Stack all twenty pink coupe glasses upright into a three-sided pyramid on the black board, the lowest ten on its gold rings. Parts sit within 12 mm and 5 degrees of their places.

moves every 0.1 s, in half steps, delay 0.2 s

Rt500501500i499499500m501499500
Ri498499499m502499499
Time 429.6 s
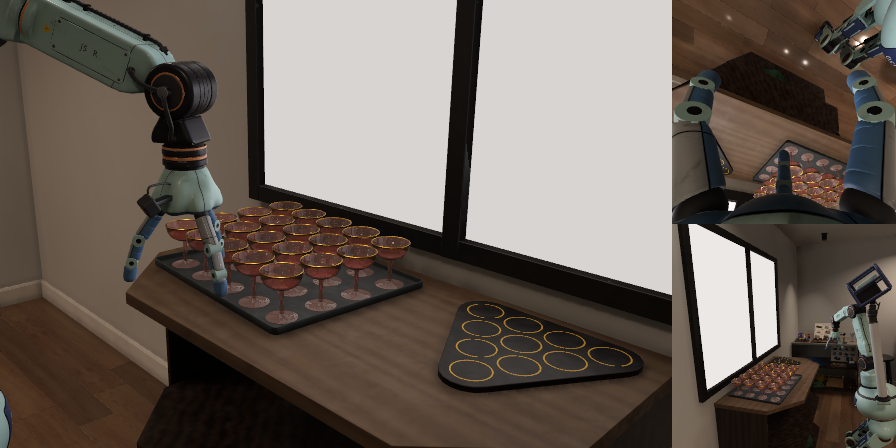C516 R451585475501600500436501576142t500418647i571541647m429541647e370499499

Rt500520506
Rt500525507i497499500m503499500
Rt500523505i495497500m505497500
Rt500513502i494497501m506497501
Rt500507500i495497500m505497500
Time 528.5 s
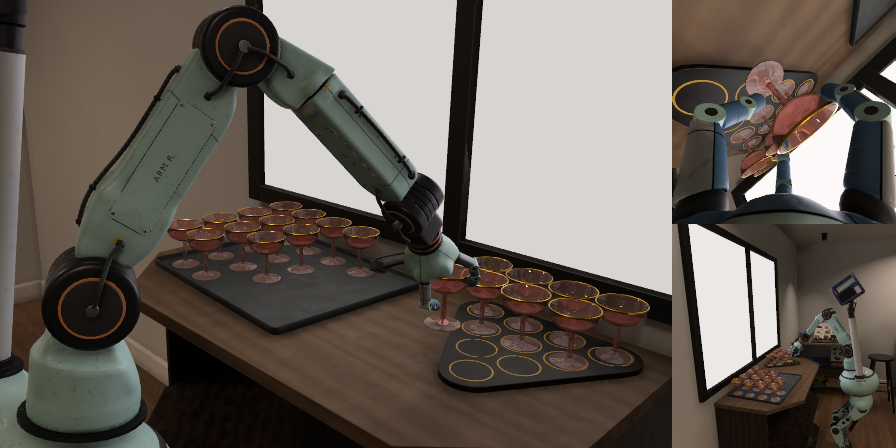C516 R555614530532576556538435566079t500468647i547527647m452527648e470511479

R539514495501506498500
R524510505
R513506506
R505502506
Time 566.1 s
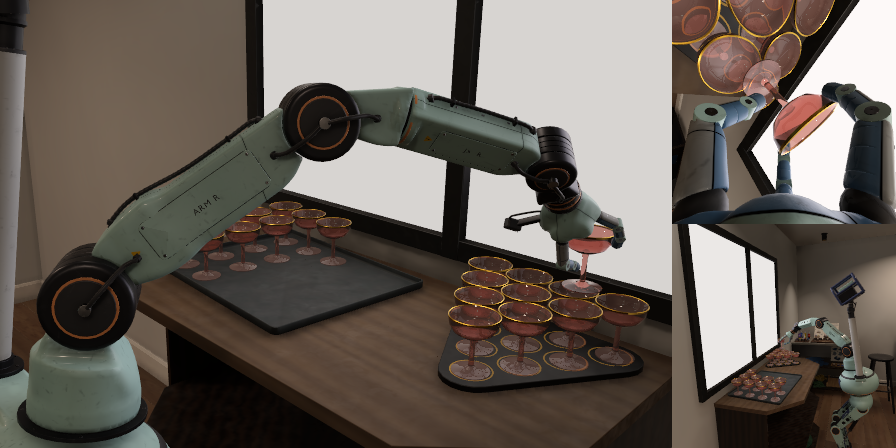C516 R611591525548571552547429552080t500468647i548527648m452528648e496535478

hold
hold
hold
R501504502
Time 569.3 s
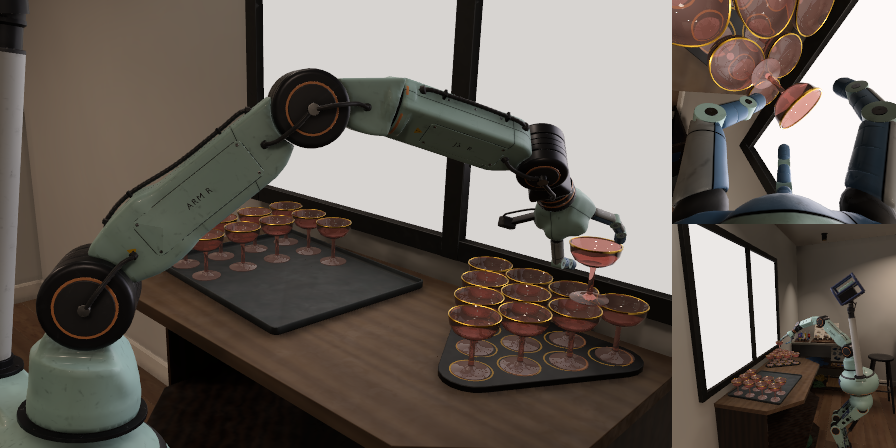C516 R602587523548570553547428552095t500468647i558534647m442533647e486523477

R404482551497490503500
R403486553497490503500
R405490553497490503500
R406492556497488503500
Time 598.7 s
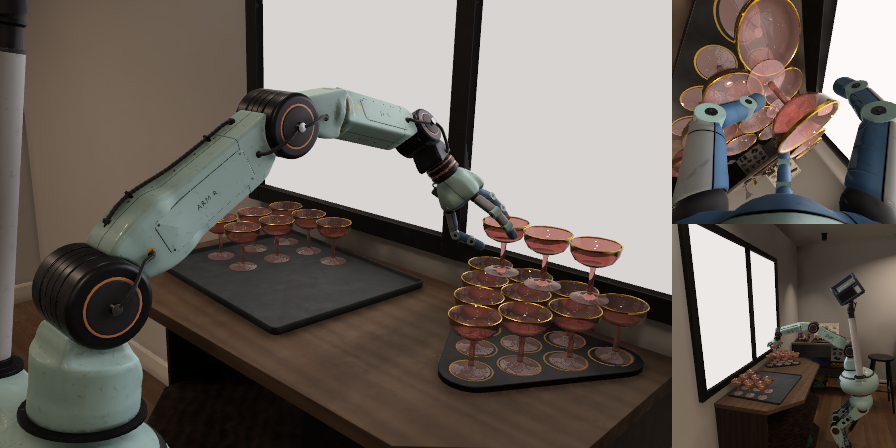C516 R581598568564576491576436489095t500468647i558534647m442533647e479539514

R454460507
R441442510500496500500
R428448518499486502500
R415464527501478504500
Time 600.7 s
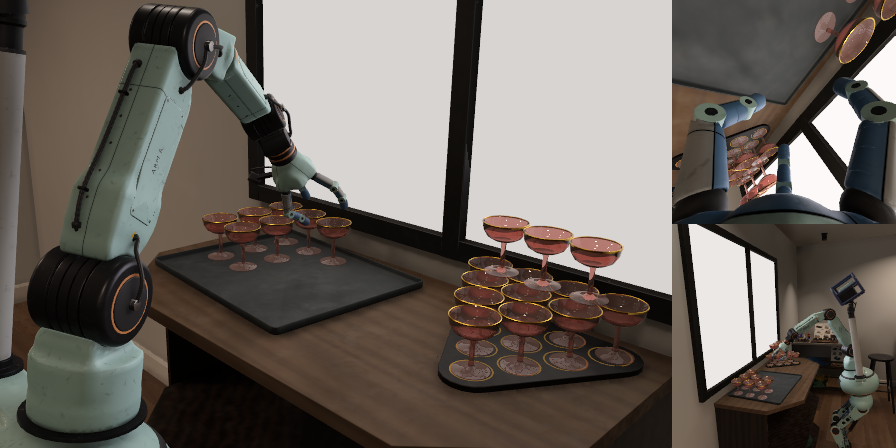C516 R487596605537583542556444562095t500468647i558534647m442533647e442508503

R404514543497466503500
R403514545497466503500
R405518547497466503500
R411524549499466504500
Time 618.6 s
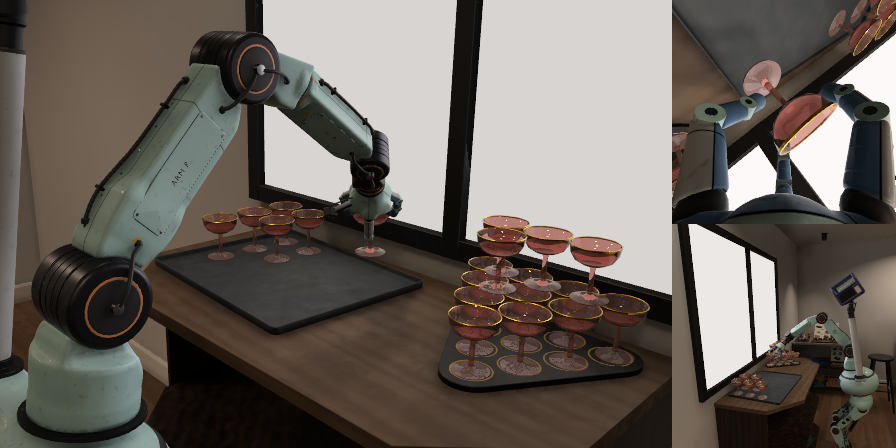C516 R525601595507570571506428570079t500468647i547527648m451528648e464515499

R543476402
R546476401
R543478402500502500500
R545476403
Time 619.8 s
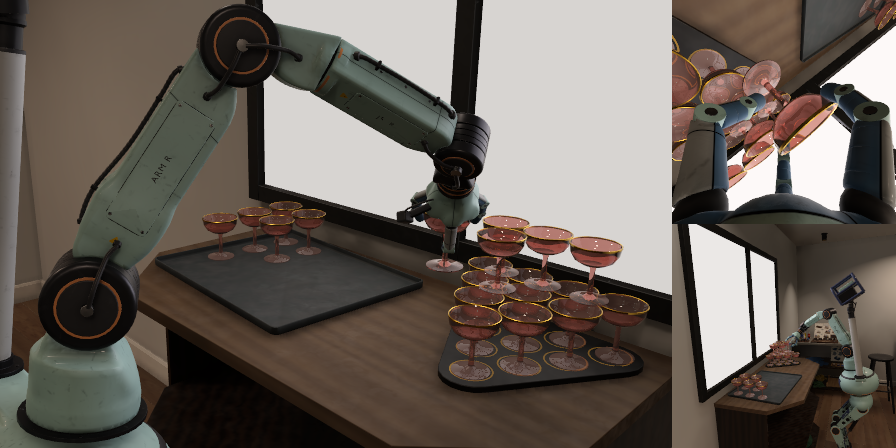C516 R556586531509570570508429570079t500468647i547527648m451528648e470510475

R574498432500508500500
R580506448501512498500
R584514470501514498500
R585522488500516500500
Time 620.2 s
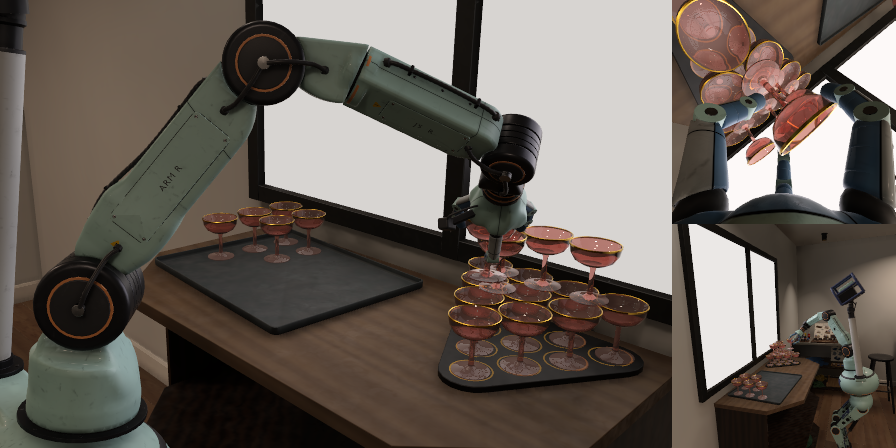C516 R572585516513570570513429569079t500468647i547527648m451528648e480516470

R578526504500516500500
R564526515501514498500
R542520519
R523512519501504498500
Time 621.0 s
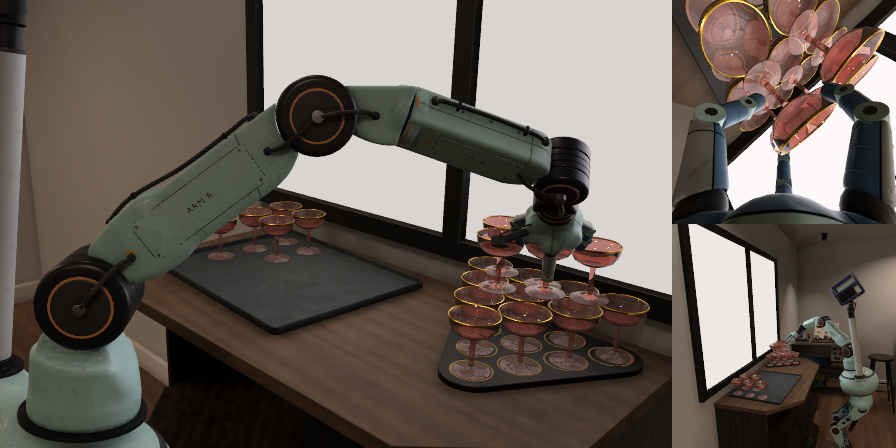C516 R593592518522570567521429567079t500468647i547527648m451528648e494530471

hold
R501504502
R502510507
R503516509
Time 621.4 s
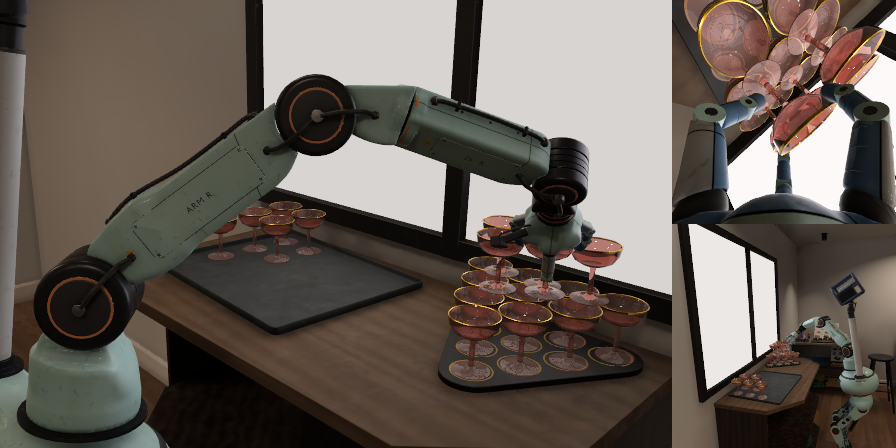C516 R593593518523570568521429567079t500468647i547527648m451528648e494530471

R503520511
R503522509
R502518507
R501512504
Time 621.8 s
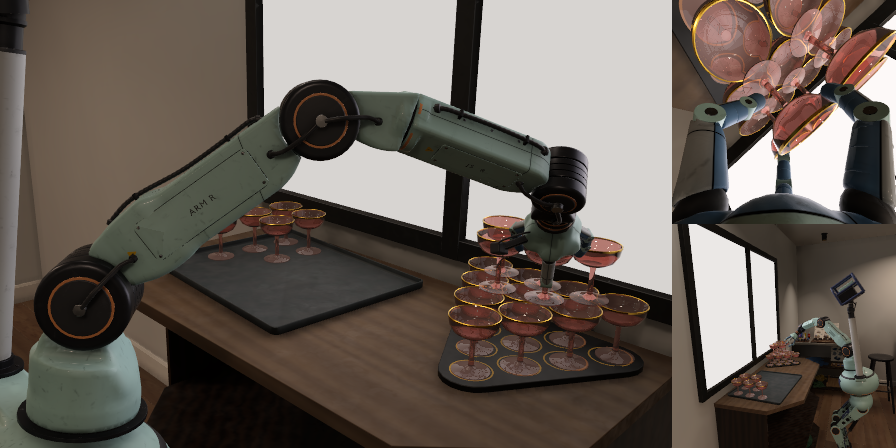C516 R594597521522570568521429567079t500468647i547527648m451528648e495532472

R499506502
R500502500
hold
hold
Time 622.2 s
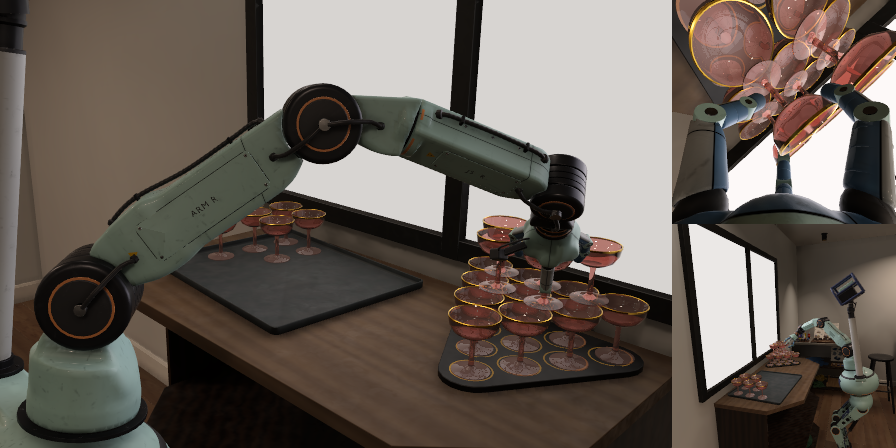C516 R594599521523570568521429567079t500468647i547527648m451528648e496533472

Ri506503499m494503499
hold
Ri506503499m494503499
Ri505503500m495503500
Rm497502500
Ri504502500
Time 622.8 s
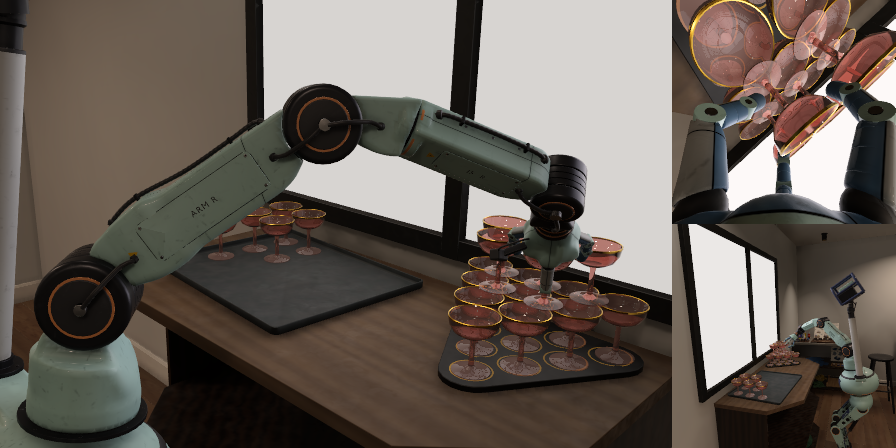C516 R594599521523570568521429567091t500468647i554531647m444532647e496533472

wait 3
R496496486
R490486472
R487464461
R480444461
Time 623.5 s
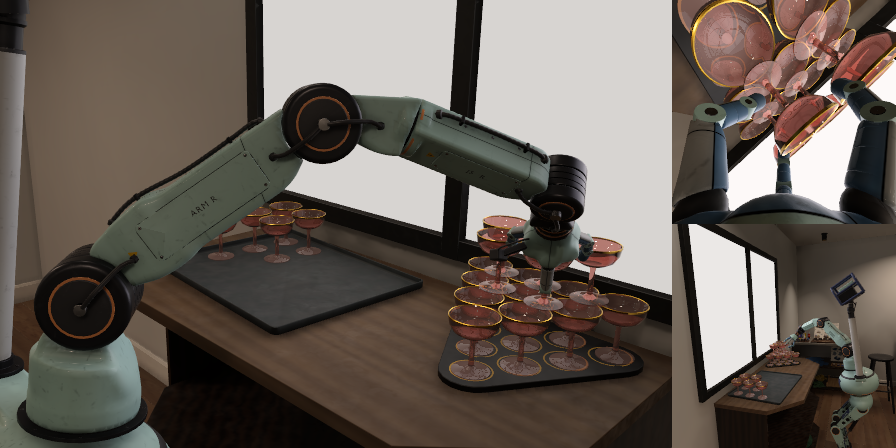C516 R593598519523570568521429567092t500468647i557532647m444532647e495531471

R466442482500498500500
R451452511500494500500
R438464542500492500500
R427478562499494502500
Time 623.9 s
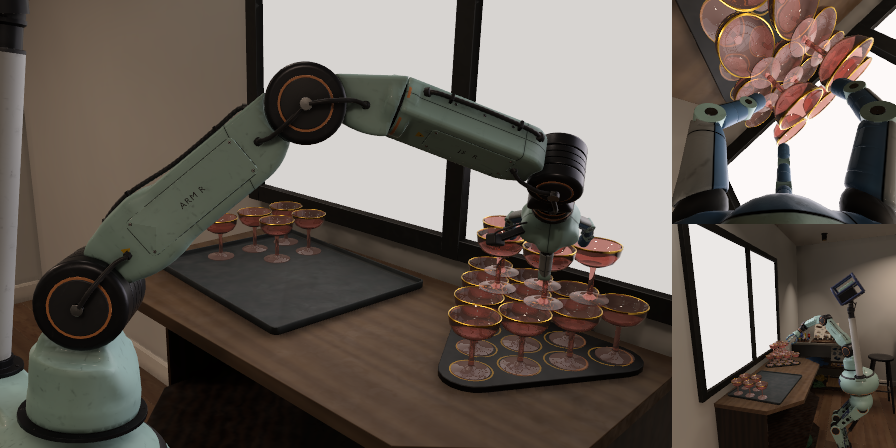C516 R586586515522570568520428567092t500468647i557532647m443532647e487522469

R423490571499494502500
R424500574498494501500
R427506577496494501500
R427510579495494503500
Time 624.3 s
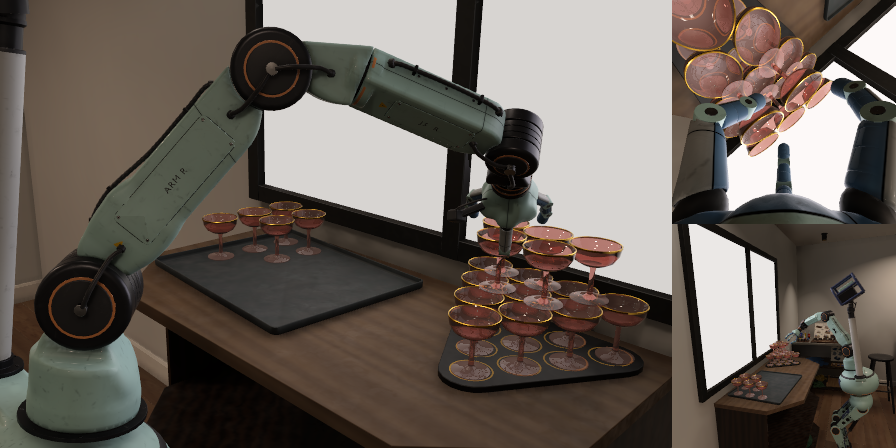C516 R571583527519570569517429568092t500468647i557532647m443532647e475513474

R429514579495494503500
R429516579
R431516578496496501500
R431516578495494503500
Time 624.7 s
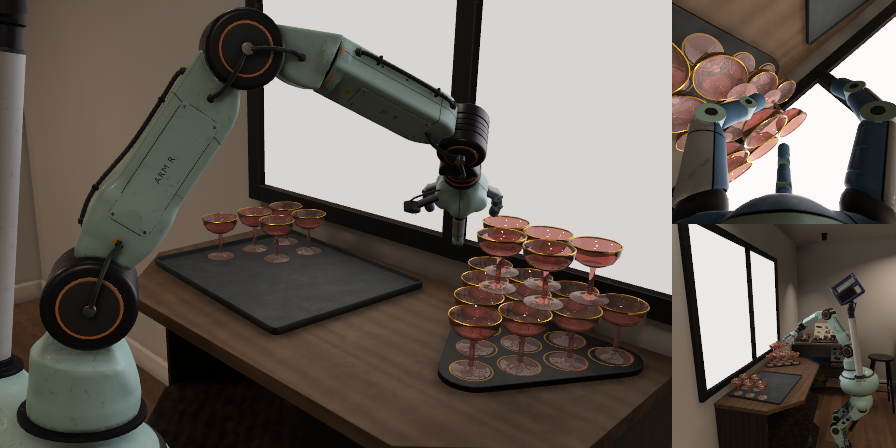C516 R555586545516573567515431571092t500468647i557532647m443532647e466509480

R431516578495494503500
R431516578
R429514577498496499500
R429514577498494499500
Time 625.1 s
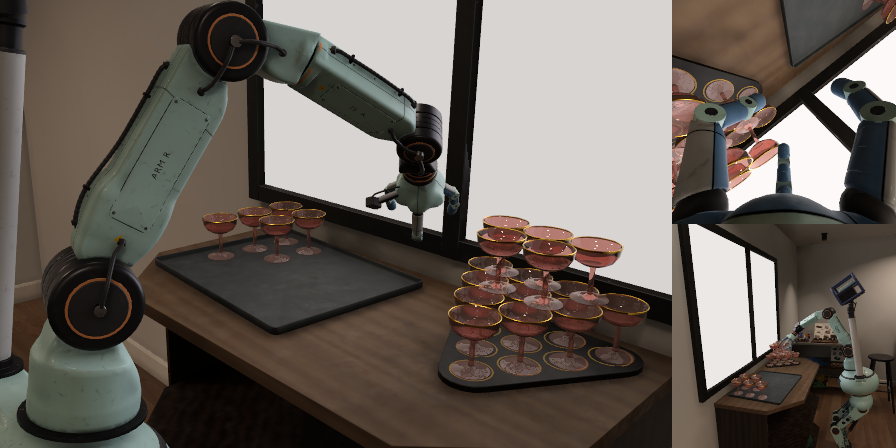C516 R540590562513575565514434574092t500468647i557532647m443532647e461507485

R429514577498494501500
R429516577498494501500
R429514577499494502500
R429514577500494500500
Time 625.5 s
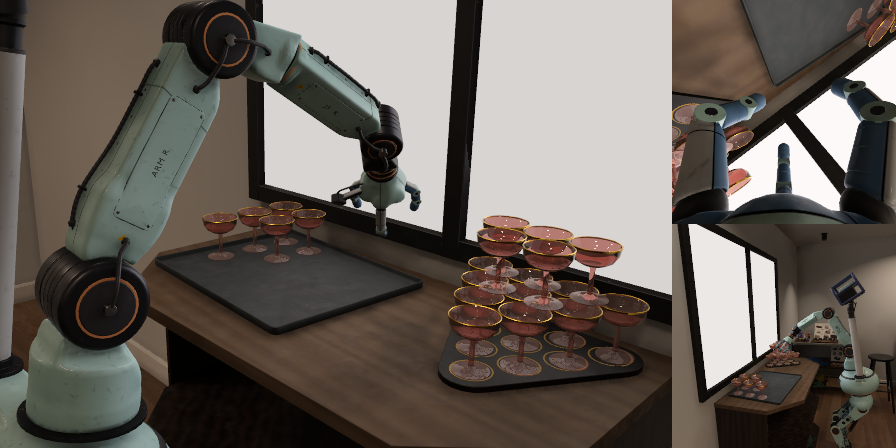C516 R522593582510576564511435576092t500468647i557532647m443532647e457508490

R429512577500494500500
R429512577500494500500
R429514577500494500500
R429514579500494500500
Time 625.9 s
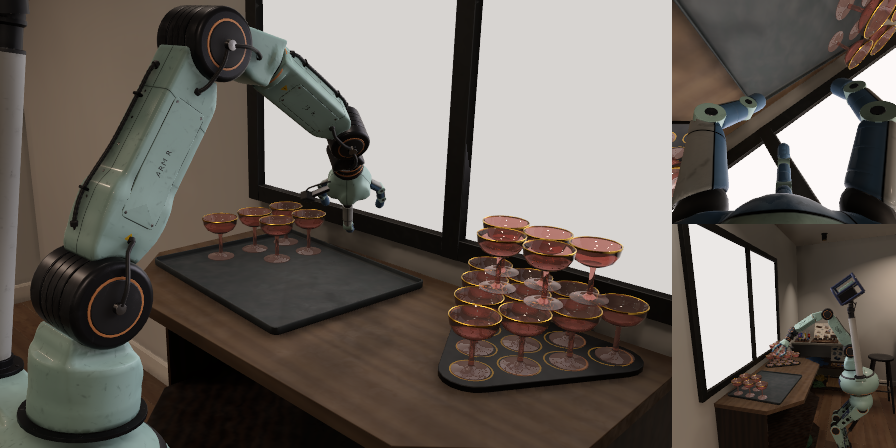C516 R508596597507577564508436576092t500468647i557532647m443532647e454510497

R431514578502494501500
R431514578502494501500
R431516580
R431520580500496500500
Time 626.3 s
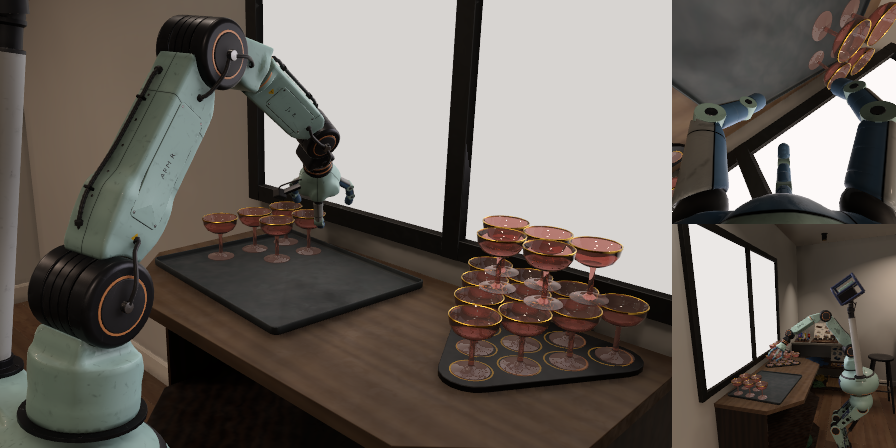C516 R493599614505577564505436577092t500468647i557532647m443532647e452514506

R433522580502494501500
R437522579
R442528577502496501500
R449532573502496501500
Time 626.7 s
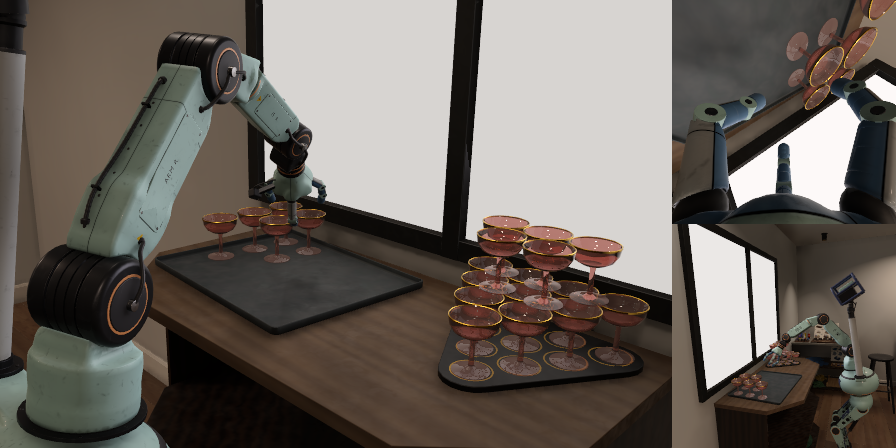C516 R476604634502577564502436577092t500468647i557532647m443532647e448521518

R467530555
R482522534
R493512517
R498506508
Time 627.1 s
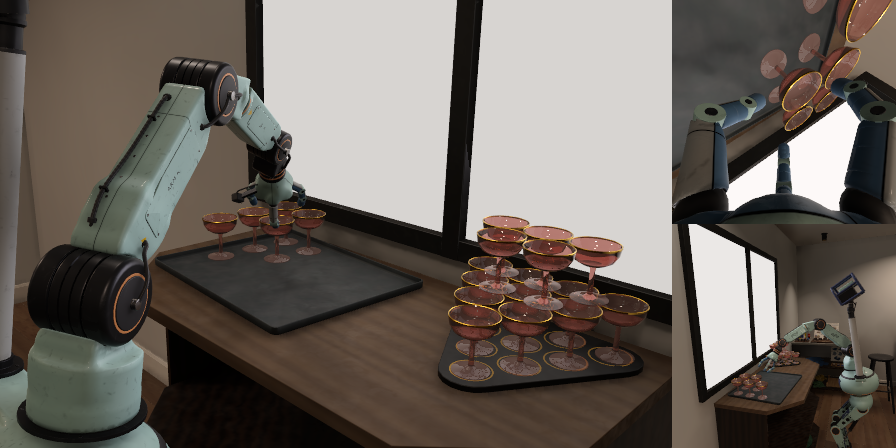C516 R468610645501577564501436577092t500468647i557532647m443532647e446530527

hold
hold
hold
R501508504
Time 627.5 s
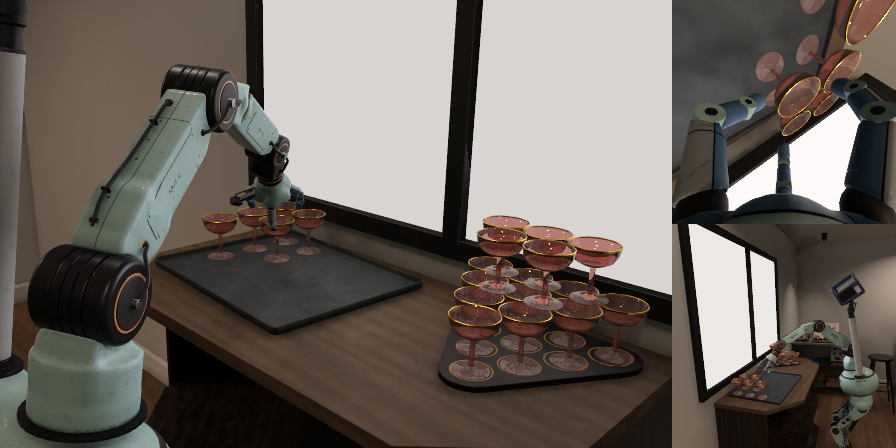C516 R467611647501576565501435576092t500468647i557532647m443532647e446531528

R501520511
R500538521
R500546529
R499548531
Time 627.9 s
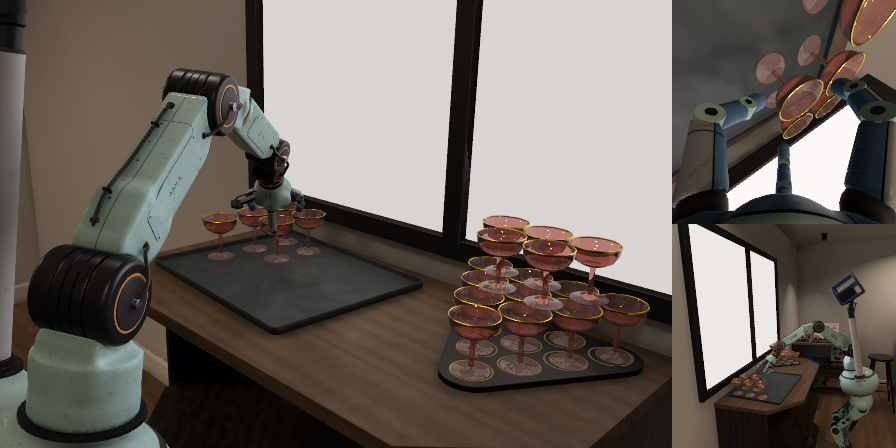C516 R468616649501576565501435576092t500468647i557532647m443532647e447535531

R499542531
R500532527
R500520521
R500510513
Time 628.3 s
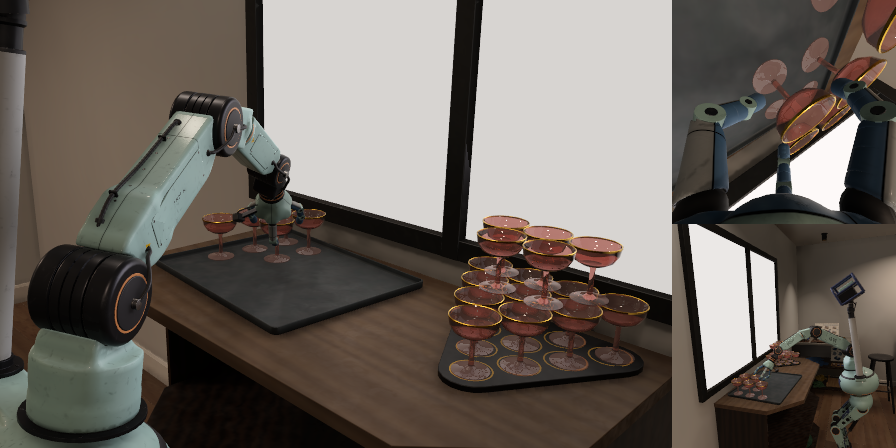C516 R467625656501576564501436576092t500468647i557532647m443532647e447545537

R500504508
R501500504
hold
hold
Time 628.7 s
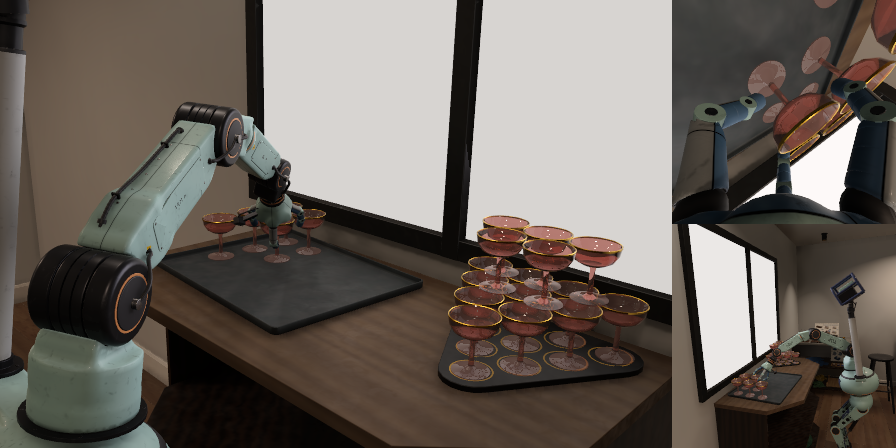C516 R468626658501576565501435576092t500468647i557532647m443532647e447547539

Ri494497501m506497501
hold
Ri494497501m506497501
Ri495497500m505497500
Ri496498500
hold
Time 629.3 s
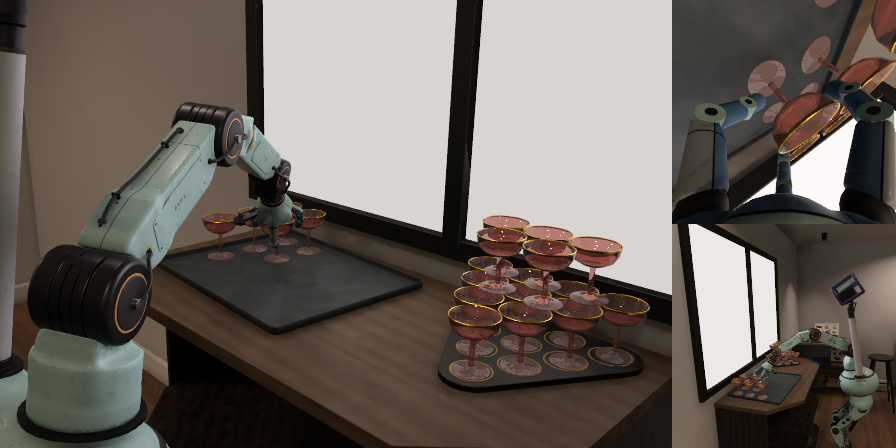C516 R468626658501576565501435576082t500468647i550529648m450529648e447547539

Ri496498500m503499500
Ri496498500m503499500
Ri495498500
Ri494498500m504499500
Ri494498500
Ri494498500m505499500
Ri493499500
R500494500m506498500
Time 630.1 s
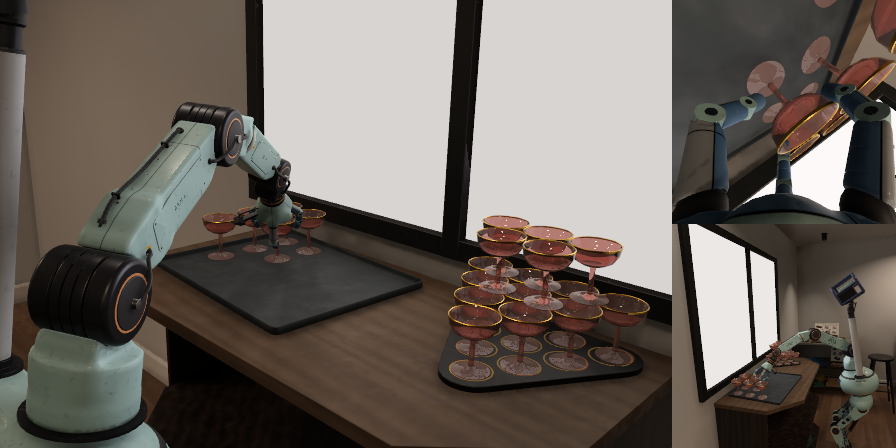C516 R468626658501576565501435576079t500468647i547527648m452528648e447547539

R501486498
R502470494
R505458489
R514446475500502500500
R522440461500504500500
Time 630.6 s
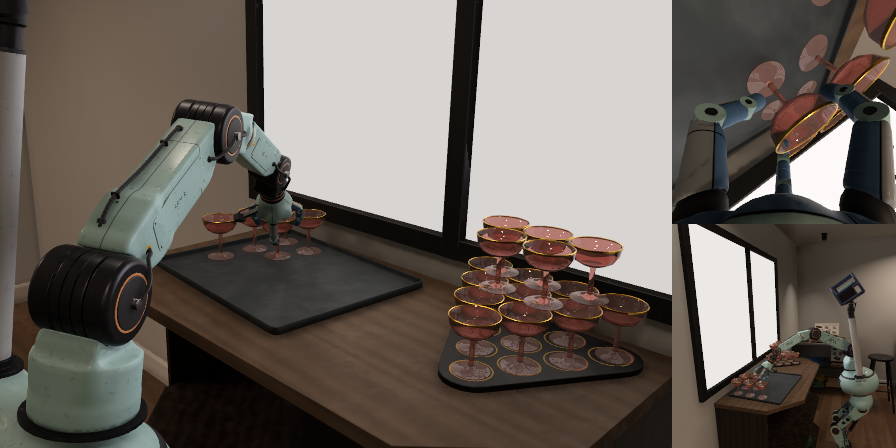C516 R468622657501576565501435576079t500468647i547527648m451527648e447544537

R532442443500506500500
R542448429500508500500
R550458421500510500500
R554466416500510500500
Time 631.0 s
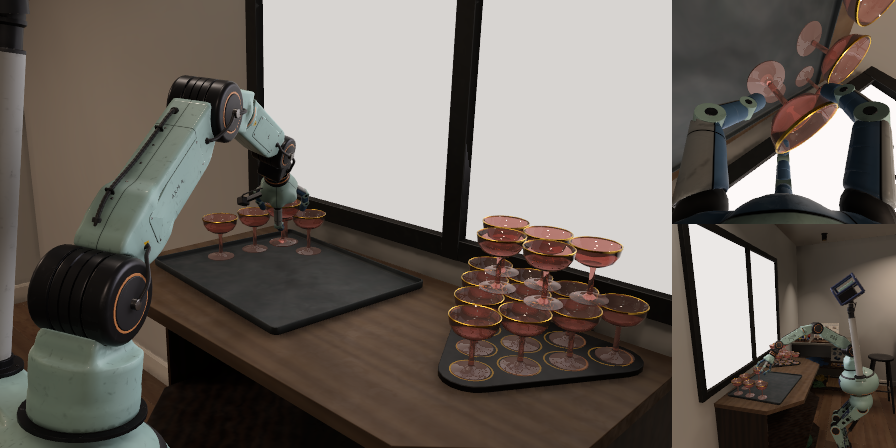C516 R475608645504576565505435576079t500468647i547527648m451527648e448530526

R555474414498510499500
R556476410498512499500
R556480410498512499500
R555484412498512499500
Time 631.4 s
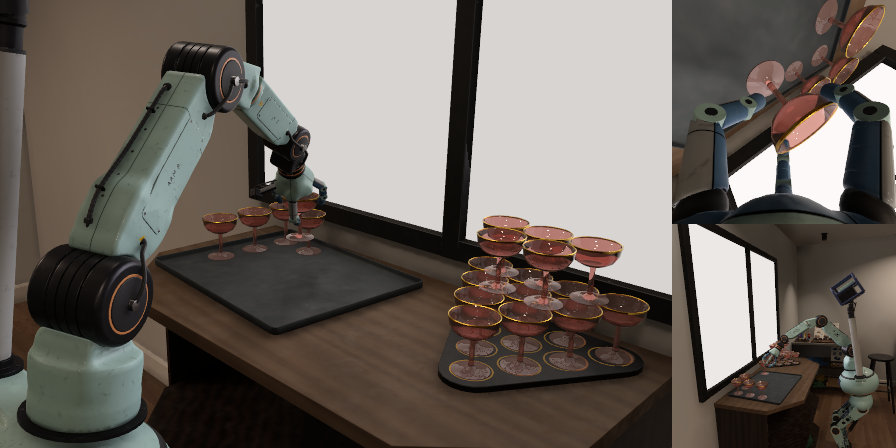C516 R487602626510576565511435575079t500468647i547527648m451527648e450518513

R558486411499512502500
R558486411499512502500
R558488411498512499500
R556488408498512499500
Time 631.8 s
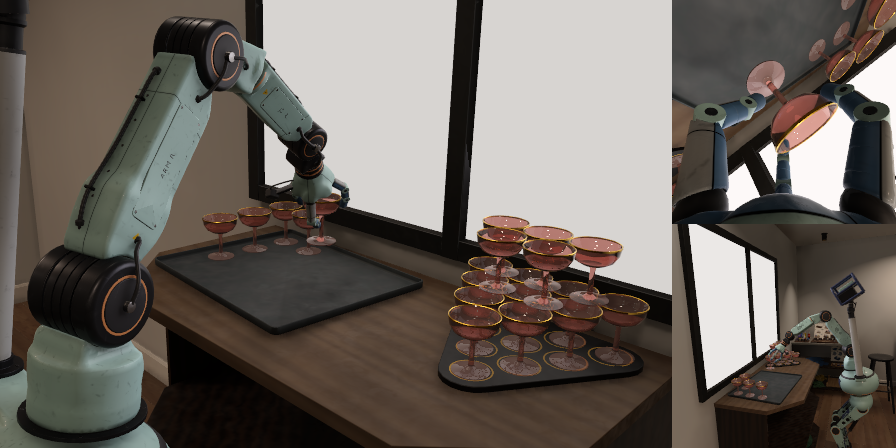C516 R498599609514576564517435574079t500468647i547527648m451527648e451510501

R554490408498510499500
R554490408498510499500
R554490408500512500500
R552490409500512500500
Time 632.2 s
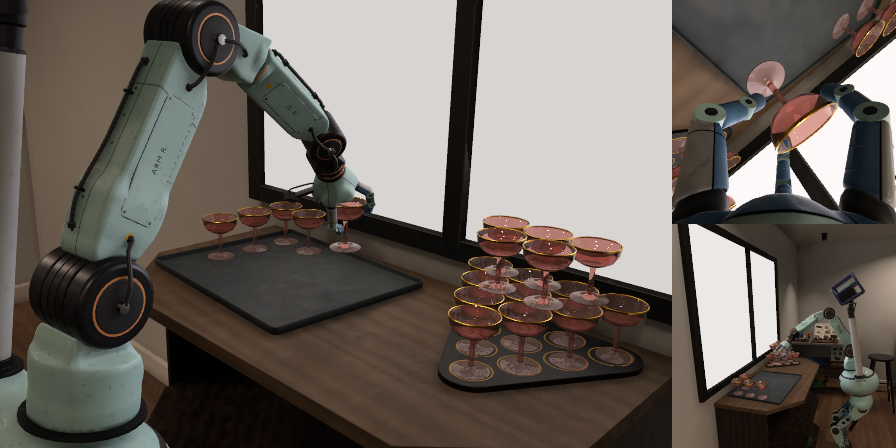C516 R511596589520576562523435572078t500468647i547527648m451526648e450505490

R552492409498510499500
R552492407498510499500
R551494406500512500500
R550494408500512500500
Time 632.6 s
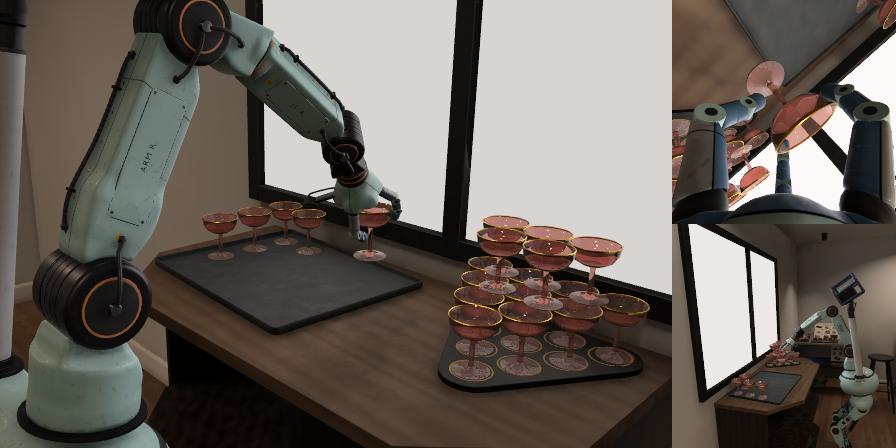C516 R524594566525576560529435570078t500468647i547527648m451526648e449502482

R550492408498510499500
R551494406498510499500
R554494408498512499500
R556494410498512499500
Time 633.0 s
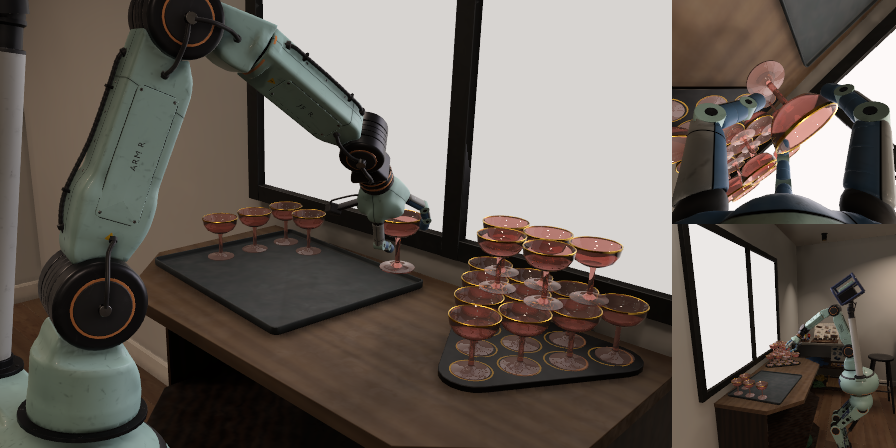C516 R534592548529576558534435568078t500468647i547527648m451526648e449501477

R559494413500512500500
R562494416500512500500
R568494424498512499500
R571494437498512499500
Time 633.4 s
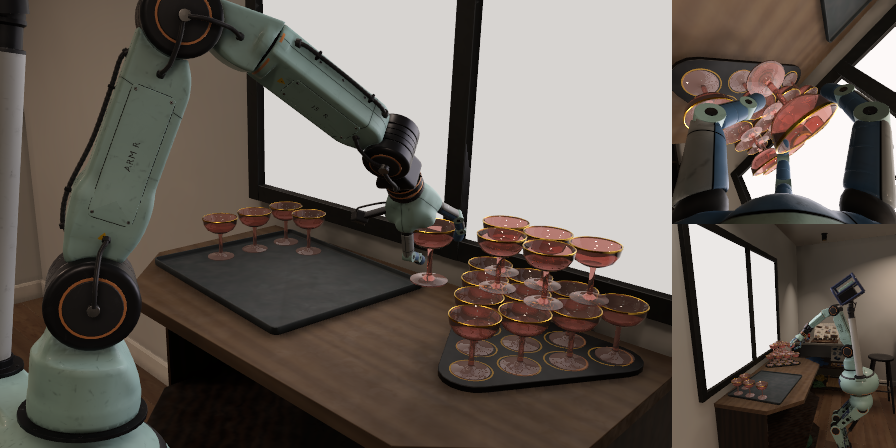C516 R548591525535576555540435564078t500468647i547527648m451526648e453501474

R569500456500512500500
R562502474500510500500
R546504493500508500500
R529504502
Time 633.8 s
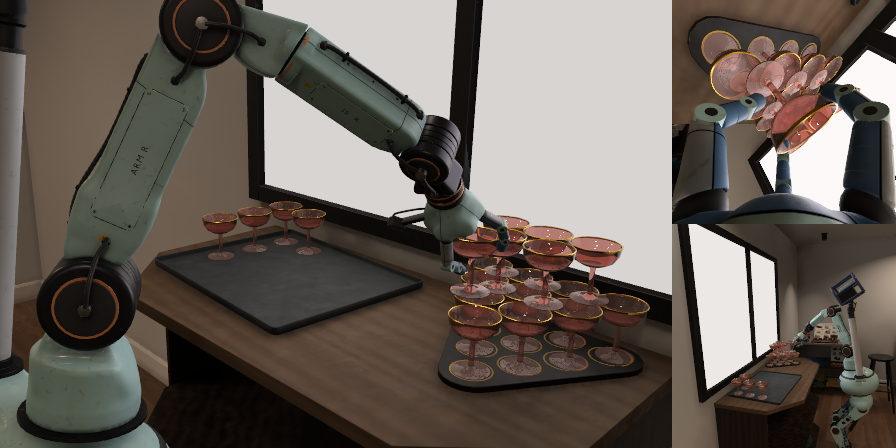C516 R562591515538576552545435561078t500468647i547527648m451526648e461505473

R515504506501502498500
hold
R501500502
hold
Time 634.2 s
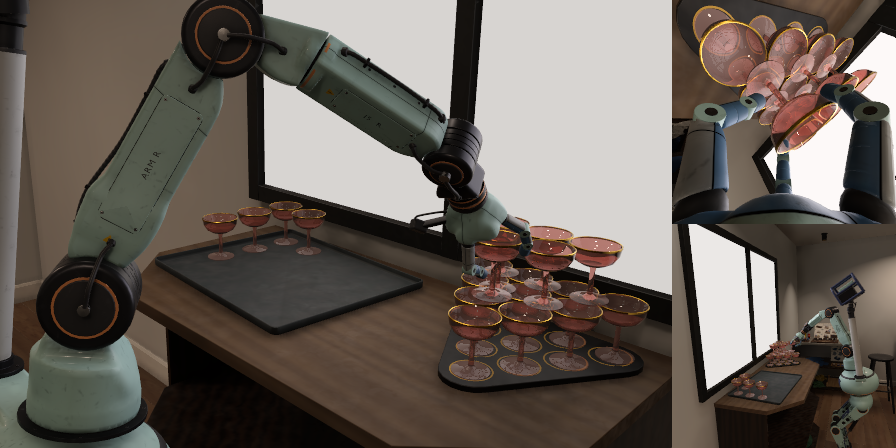C516 R567592516540576551547435560078t500468647i547527648m451526648e465507473

hold
hold
R502504501
R503510503
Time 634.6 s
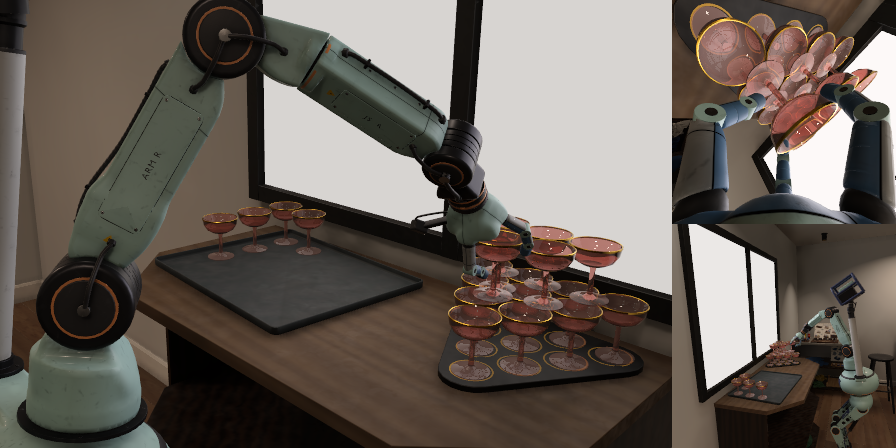C516 R568592516540576551547435560078t500468647i547527648m451526648e465507473

R504516507
R506520508
R506520508
R505518506
